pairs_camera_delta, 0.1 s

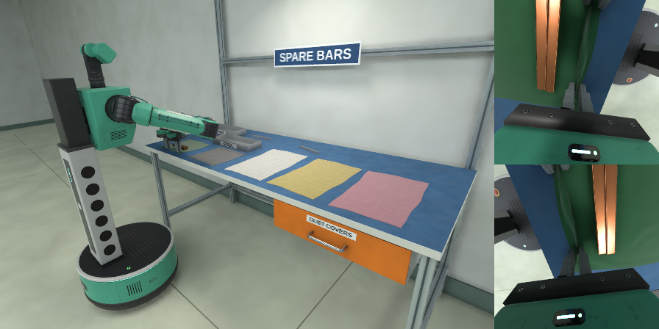R -447 -96 1760, 5 93 36, 71 -29 65, 10. L -544 -125 1850, 4 93 35, -70 28 -66, 9. Base. Camera 1332, -5 -93 -36

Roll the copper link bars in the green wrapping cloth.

R: position x=+2 y=+2 z=+3 rotation rx=-0.1 ry=+0.0 rz=+0.1 grip=-1 | L: position x=+2 y=+1 z=+3 grip=-1 | base forward=+0 left=+0 turn_left=+0.0
